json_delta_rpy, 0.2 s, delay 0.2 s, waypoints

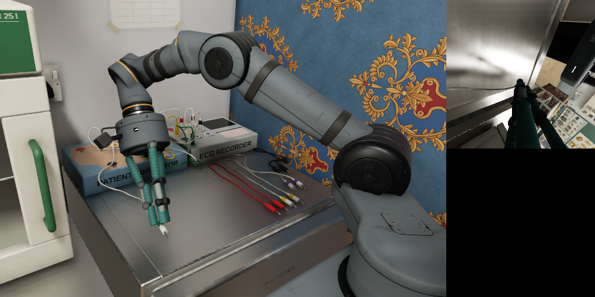R 446 142 50, -60 10 -79, -50 -83 27, 13. Camera -55 392 451, 72 -56 -41, -60 -80 5

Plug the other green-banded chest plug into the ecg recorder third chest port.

{"arm": {"position": {"x": 52.8, "y": -52.3, "z": 63.4}, "rotation": {"roll": 2.5, "pitch": -15.0, "yaw": 5.2}, "grip": 0.00}}
